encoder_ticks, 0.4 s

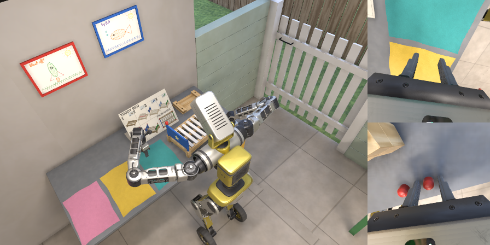R joints 79 85 -114 128 66 -64 55, 269 -337 15, -1 0 -100, -11 -99 0, 40. L joints 104 64 -97 104 97 -94 -49, 427 309 222, -1 0 -100, -100 -1 1, 45. Torso joints 401. Base. Camera -561 641 1606, 55 -37 -75, -63 -78 -7
2948,3021,747,3509,2799,1323,2676,40,3230,2772,947,3234,3155,975,1489,45,401,0,0,2048

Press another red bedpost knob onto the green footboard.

2945,3015,746,3509,2792,1320,2685,0,3230,2772,947,3233,3155,975,1489,45,401,0,0,2048
